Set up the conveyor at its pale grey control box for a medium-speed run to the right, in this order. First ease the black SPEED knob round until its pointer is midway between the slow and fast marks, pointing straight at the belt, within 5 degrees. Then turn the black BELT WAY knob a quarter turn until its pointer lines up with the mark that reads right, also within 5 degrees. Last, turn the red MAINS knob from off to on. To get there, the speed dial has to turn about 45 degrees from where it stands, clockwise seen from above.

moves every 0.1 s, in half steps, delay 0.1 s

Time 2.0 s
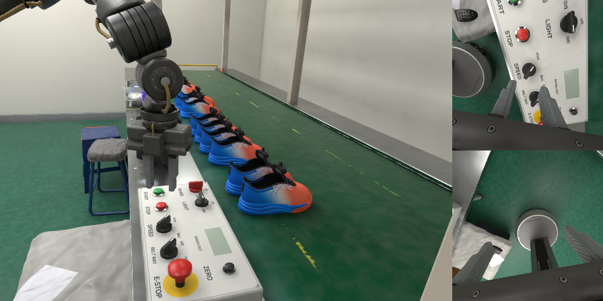C522 R422518264500600500454500411110e351441247 L471580386500600500598500479036e428476416

L502552499498540499500
L500540500500540500500
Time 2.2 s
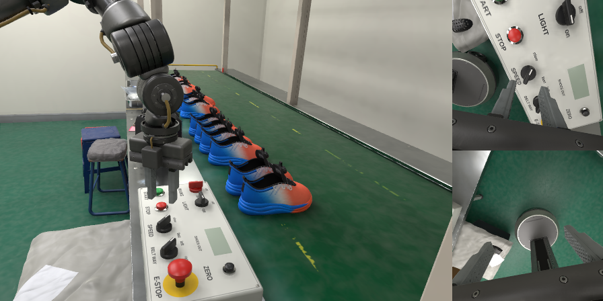C522 R422518264500600500454500411110e351441247 L471586386500600500594500465036e430478416

L500526500500530500500
hold
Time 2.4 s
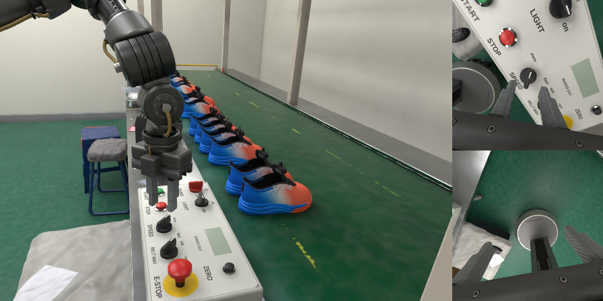C522 R422518264500600500454500411110e351441247 L471588386500600500590500456036e431479415

hold
hold
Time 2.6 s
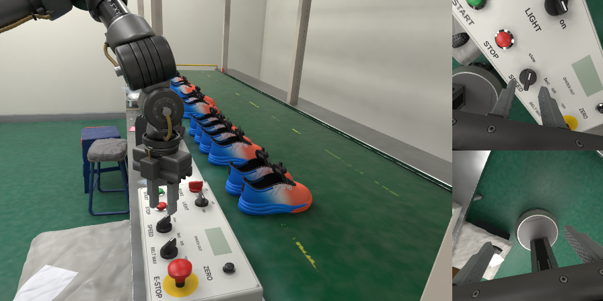C522 R422518264500600500454500411110e351441247 L471589386500600500588500453036e432480415

hold
L500502500
L500514500
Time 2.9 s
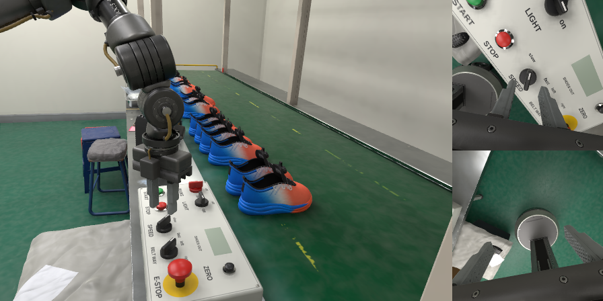C522 R422518264500600500454500411110e351441247 L471589386500600500588500453036e432480415

L500526500
L500534500
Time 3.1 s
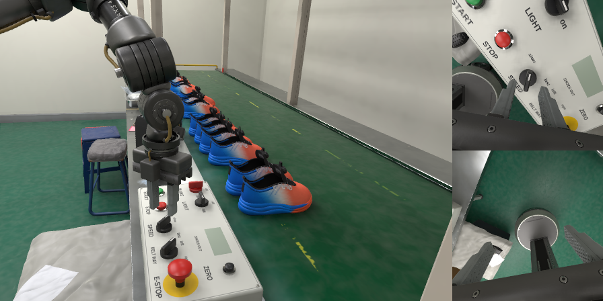C522 R422518264500600500454500411110e351441247 L471592386500600500589500453036e433481415

L500536500
L500530500
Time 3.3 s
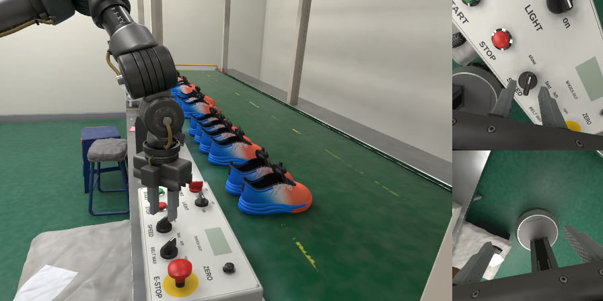C522 R422518264500600500454500411110e351441247 L471594386500600500589500453036e434482415

L498520499
L498510499
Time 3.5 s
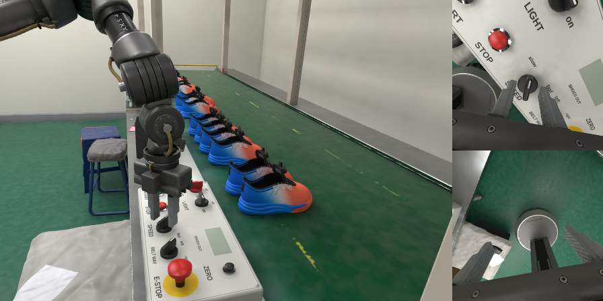C522 R422518264500600500454500411110e351441247 L471597386500600500589500454036e435484414

hold
hold
